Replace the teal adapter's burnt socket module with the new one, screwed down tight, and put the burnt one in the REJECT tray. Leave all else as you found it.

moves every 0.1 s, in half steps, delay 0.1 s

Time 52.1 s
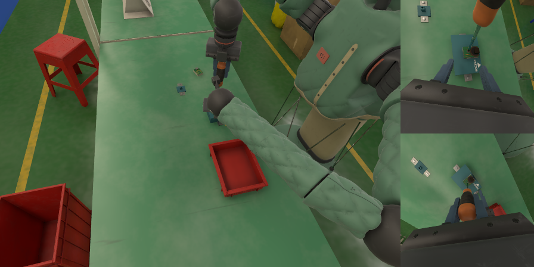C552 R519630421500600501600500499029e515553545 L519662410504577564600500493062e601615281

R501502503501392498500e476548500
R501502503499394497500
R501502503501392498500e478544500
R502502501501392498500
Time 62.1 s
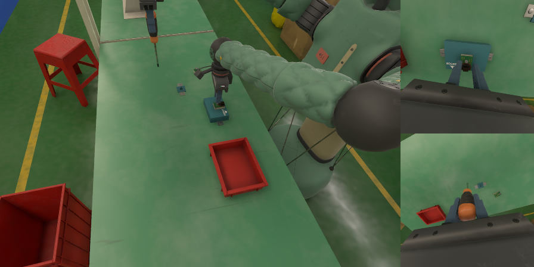C552 R461594433498600500487500599029e511562547 L519661421500600500478500598026e575565316

hold
hold
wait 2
R504496498 L504498498
R505496496 L505498496
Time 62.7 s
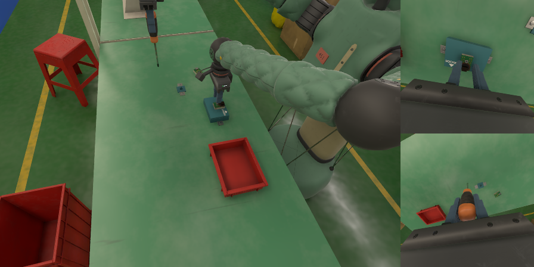C552 R461594433498600500487500599029e511562547 L519661421500600500475500597026e575565316

hold
hold
L503496499
hold
L503504499
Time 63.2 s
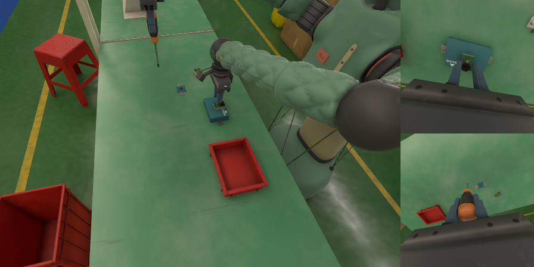C552 R461594432498600500487500599029e511562546 L519661421500600500475500597026e576565315

L503522499e488518504
L503532499e485522504
L503528499e486524503
L503518499e489518502
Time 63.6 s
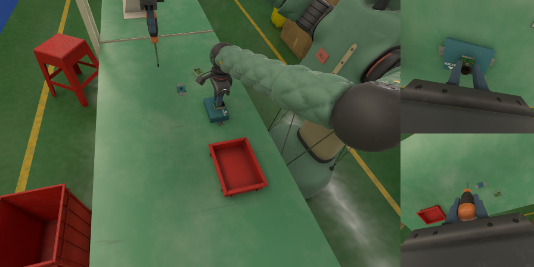C552 R461594432498600500487500599029e511562546 L519666421500600500475500597026e574567316

Le492514502
hold
hold
L501498498500502500474
hold
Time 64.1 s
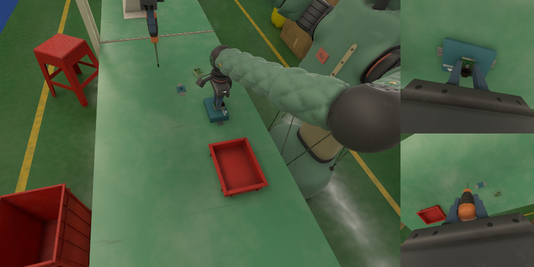C552 R461594432498600500487500599029e511562546 L519668421500600500475500597026e574568316

hold
hold
hold
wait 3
L503496499500472500500
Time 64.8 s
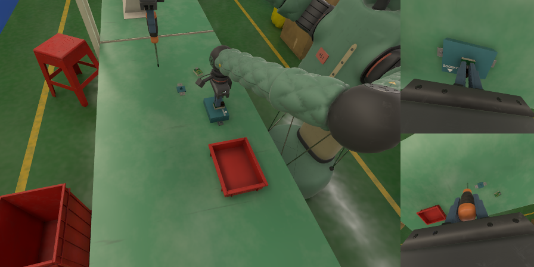C552 R461594432498600500487500599029e511562546 L519668421500600500476500597008e574568316

L503492499500450500500
L503482499502462501500
L503470499502488501500
L501460506500508500500e500490507
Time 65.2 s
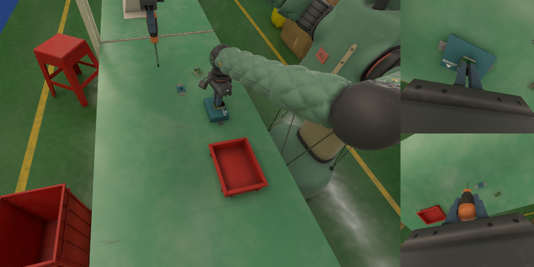C552 R461594432498600500487500599029e511562546 L519665421500600500453500588008e575565316

L496456517500520500500e491492516
L490464535500528500500e479498527
L487476547500534500500e467512533
L484484555500538500500e460518540
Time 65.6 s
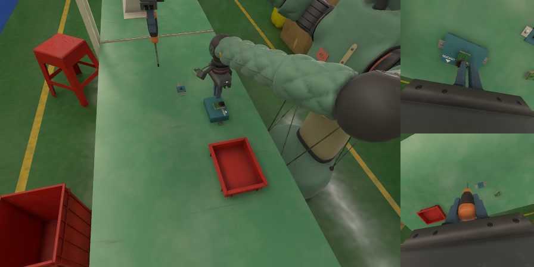C552 R461594432498600500487500599029e511562547 L518658426500600500468500595008e572563321

L484490555500538500500
L486492556499536502500
R504494498 L486494556501536503500
L485496557502538501500e461524546
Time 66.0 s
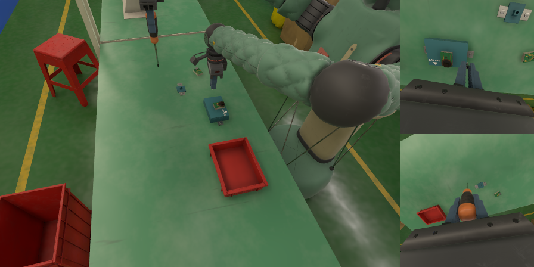C552 R461594432498600500487500599029e511562546 L514656439500600499495501600008e564565331

L483496556500538500500e463524547
L483496556500536500500e462524551
L484498555500536500500
L486498556502536501500
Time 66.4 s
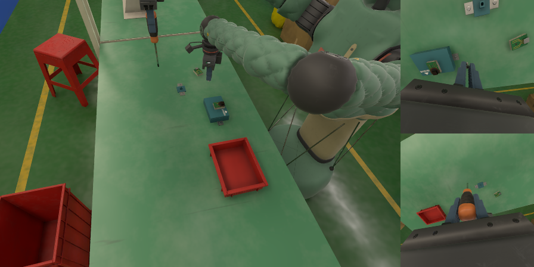C552 R461594432498600500487500599029e511562546 L509656451500600500524500597008e557568341

L487498554502536501500
L486498556500536500500e467528550
L483500556500536500500e470524554
L483504556502536501500
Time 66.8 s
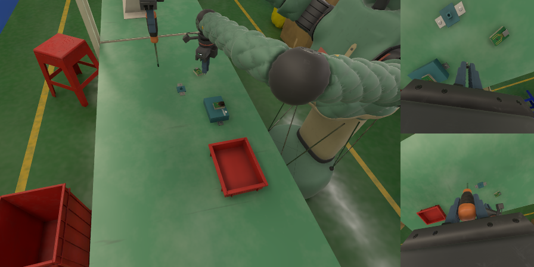C552 R461594432498600500487499599029e511562546 L506656464500600500549500587008e551572352

L484508555502536501500
L487512554499538502500
L486516551499536502500
L487524547502534501500e476538545
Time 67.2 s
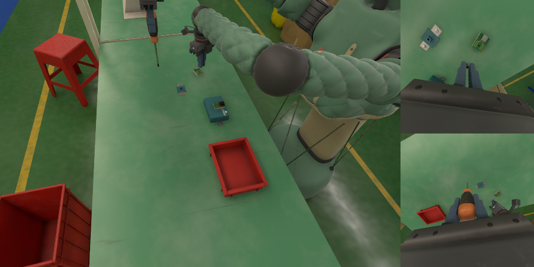C552 R461594432498600500487500599029e511562546 L502659476500600499572500570008e546578362

L490528539502532501500
L495524525500524500500
L500516514500518500500
L499506504
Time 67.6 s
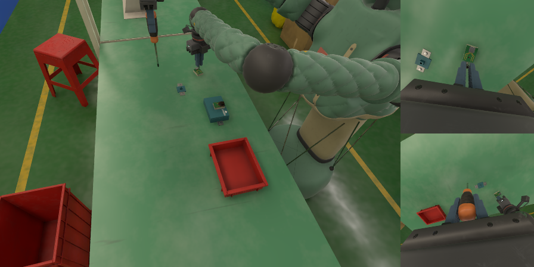C552 R461594432498600500487500599029e511562546 L499665483500600500585500553008e543583368

hold
hold
hold
L504512501
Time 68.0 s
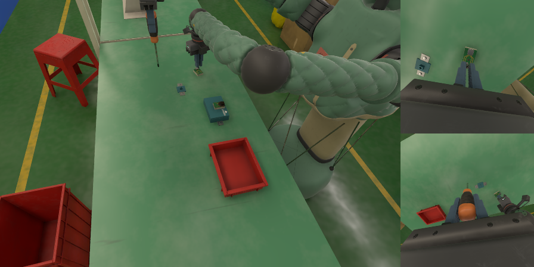C552 R461594432498600500487500599029e511562546 L499666484500600500586500551008e543583368

L508524503500502500500
L507522500
L504512498
L503508499
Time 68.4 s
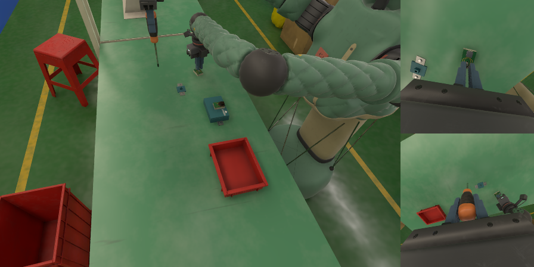C552 R461594432498600500487500599029e511562546 L500670484500600500586500550008e542586369

L503504499
L503502499
hold
hold
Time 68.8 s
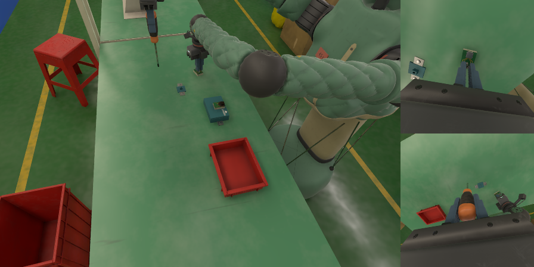C552 R461594432498600500487500599029e511562546 L500672484500600500586500550008e542587369

hold
L501500498e497506508
L501506498
L503508499
L503506499500500500516
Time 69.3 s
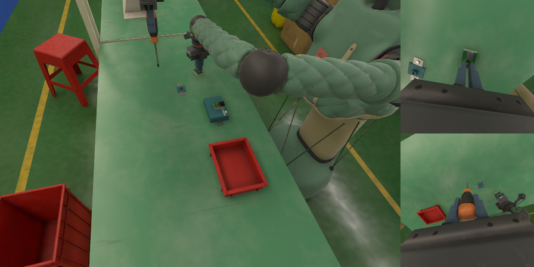C552 R461594432498600500487500599029e511562546 L500673484500600500586500551008e542586369

L503502499
hold
hold
hold
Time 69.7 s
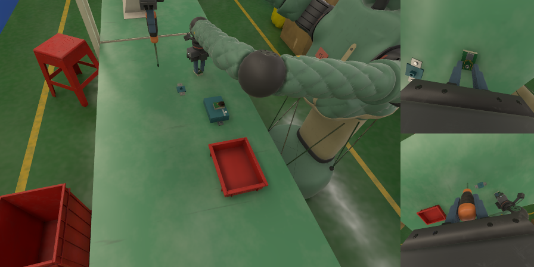C552 R461594432498600500487500599029e511562546 L500674484500600500586500551024e542587369

hold
hold
hold
hold
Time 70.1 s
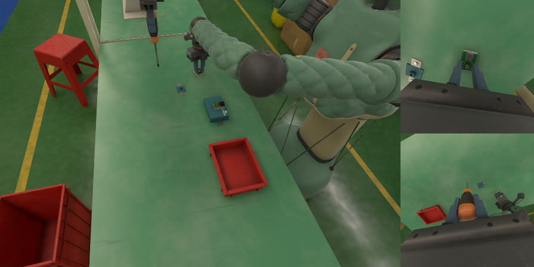C552 R461594432498600500487500599029e511562546 L500674484500600500586500550024e542587369

L501478498502494501530
L503456495502488501500
L509446480499478502500
L515446464500470500500
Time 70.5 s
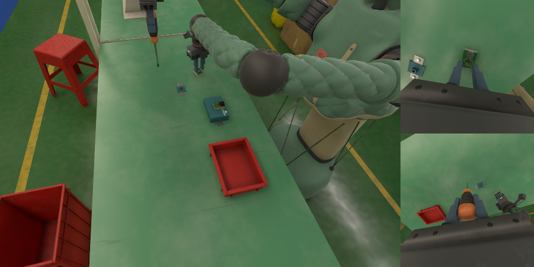C552 R461594432498600500487500599029e511562546 L500668483500600500583500556036e543583367

L520456450500466500500e519472455
L522470440500464500500e521474452
L524480437500464500500e521484449
L524488434500464500500e522492444
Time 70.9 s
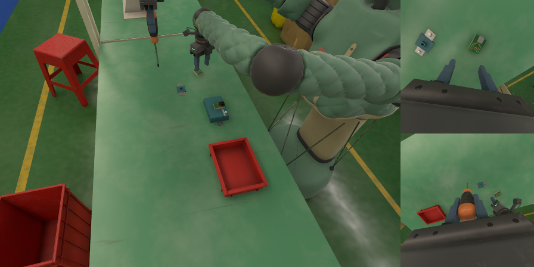C552 R461594432498600500487500599029e511562546 L504661472499600500566500575054e549575356

L524492434500464500500e522496444
L524496437501466498500e522496447
L524496434501466498500
L525496432498464499500
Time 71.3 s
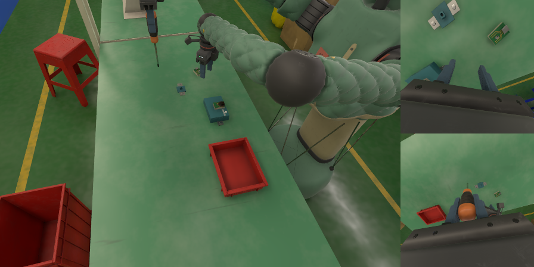C552 R461594432498600500487500599029e511562546 L509660458500600501543500590054e555571343

L524498434498464499500
L524498434500466500500e531496448
L524498434500466500500e534494448
L527496433500464500500e534496448
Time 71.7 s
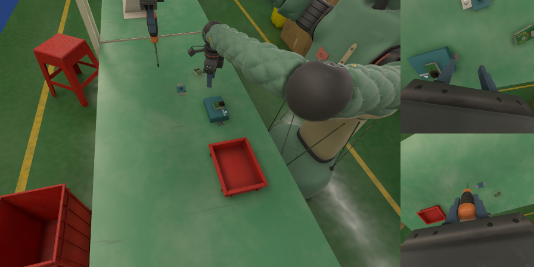C552 R461594432498600500487500599029e511562546 L514660444500600500518500598054e563568331

L526498435500464500500e533500450
L523500436500466500500e534500451
L522502437500468500500
L520504443500470500500
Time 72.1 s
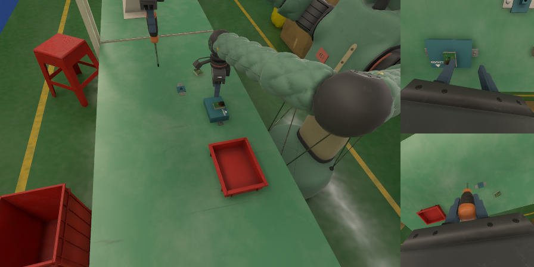C552 R461594432498600500487500599029e511562546 L519660429500600500491500600054e572566320

L517506458498476499500
L513506475498486499500
L506504487500492500500
hold
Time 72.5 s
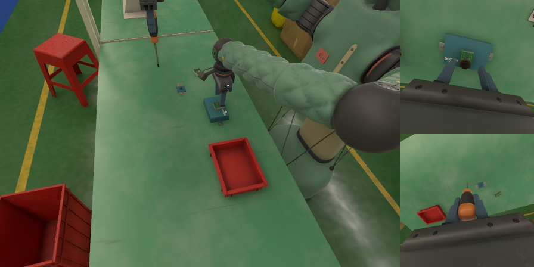C552 R461594432498600500487500599029e511562546 L521662421500600500476500597054e576567315

hold
hold
L503516499
L502536501e483524507
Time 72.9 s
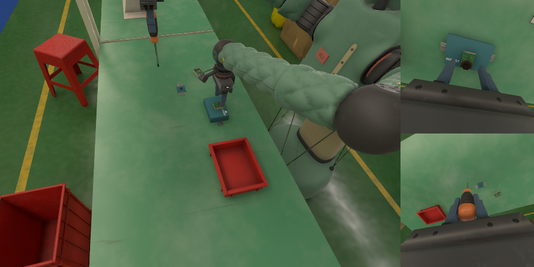C552 R461594432498600500487500599029e511562546 L521664421500600500475500597054e575568315

L500536500
L501524498
L504510498
L503502499
